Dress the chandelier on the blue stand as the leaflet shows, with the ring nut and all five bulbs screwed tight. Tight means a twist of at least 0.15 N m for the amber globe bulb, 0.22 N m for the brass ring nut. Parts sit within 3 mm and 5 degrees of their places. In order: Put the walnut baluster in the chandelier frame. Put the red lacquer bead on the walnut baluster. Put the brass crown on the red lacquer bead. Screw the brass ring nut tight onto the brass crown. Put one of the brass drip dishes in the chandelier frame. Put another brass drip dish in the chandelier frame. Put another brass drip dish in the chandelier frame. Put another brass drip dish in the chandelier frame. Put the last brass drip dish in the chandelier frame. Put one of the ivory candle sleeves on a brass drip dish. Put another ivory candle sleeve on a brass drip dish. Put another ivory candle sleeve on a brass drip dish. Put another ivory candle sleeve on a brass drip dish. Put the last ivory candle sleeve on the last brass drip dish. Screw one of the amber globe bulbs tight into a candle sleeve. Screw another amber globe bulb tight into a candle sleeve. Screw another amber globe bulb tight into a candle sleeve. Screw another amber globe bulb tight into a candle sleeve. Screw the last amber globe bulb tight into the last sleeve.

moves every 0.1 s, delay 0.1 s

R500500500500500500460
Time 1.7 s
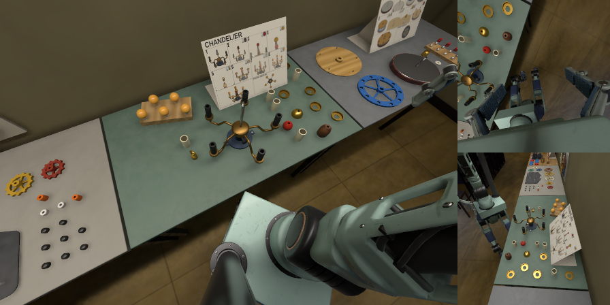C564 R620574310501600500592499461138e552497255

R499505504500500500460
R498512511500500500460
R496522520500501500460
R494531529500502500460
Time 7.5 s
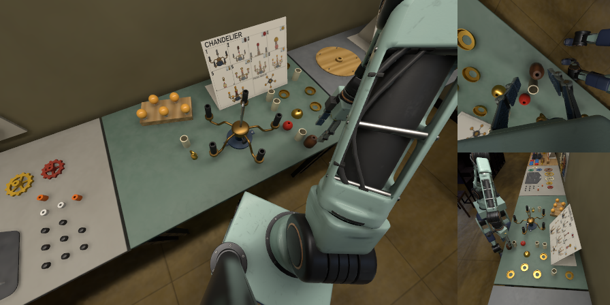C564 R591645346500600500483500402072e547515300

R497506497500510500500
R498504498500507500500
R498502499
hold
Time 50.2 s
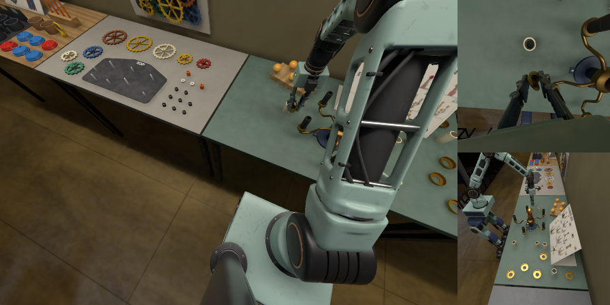C564 R567637373500600501600500499026e546518305

R522453489500482501500
R526456487499483500500
R530461484499483500500
R533464482500483500500
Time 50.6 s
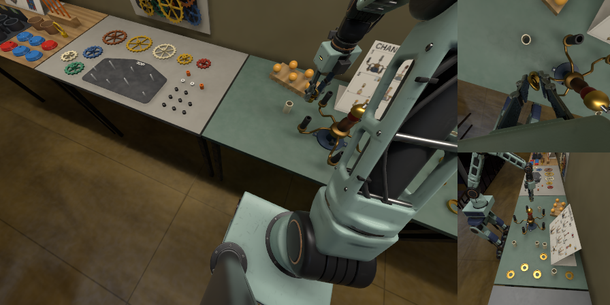C564 R578617368500600500597500525026e550510294

R538468480500482500500
R540473479500482500500
R542478478500482500500
R543481477500483500500
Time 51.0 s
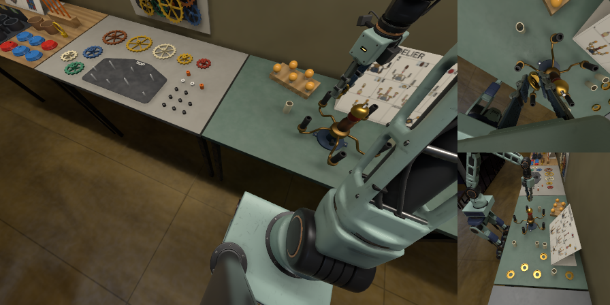C564 R594603359500600501586500550026e556506285

R539485479499485500500
R533489483500487499500
R524493488500490499500
R515495492500491499500e502500500
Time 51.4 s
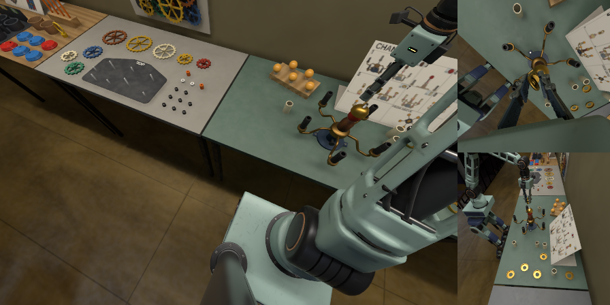C564 R609598352500600500575500566026e561506281

R507498496500478500500
R501499499500463500500
R501500500500455499500
R500500500500454499500
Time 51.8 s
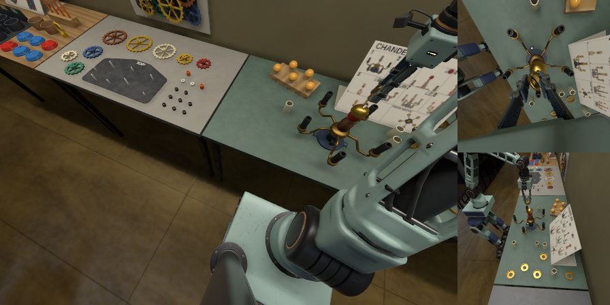C564 R613597350500600500541500591026e563506281

R499500500500454500500
R499499500501454501500
R500499500501453500500
R501499500500455500500
